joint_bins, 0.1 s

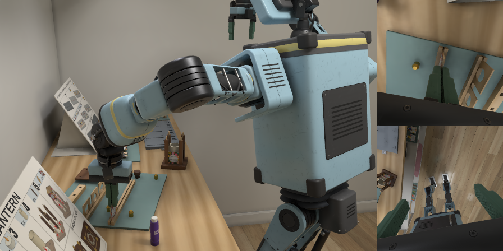R joints 135 23 -81 81 118 -115 67, 417 -113 491, 0 0 -100, 0 -100 0, 110. L joints 73 117 -94 111 93 -56 130, 164 627 68, 1 0 -100, 66 75 1, 1. Torso joints 499. Base. Camera -634 963 578, 76 -57 -31, -60 -80 1

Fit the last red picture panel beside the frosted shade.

128 128 128 128 128 128 128 255 128 130 132 130 130 124 127 1 128 128 128 128
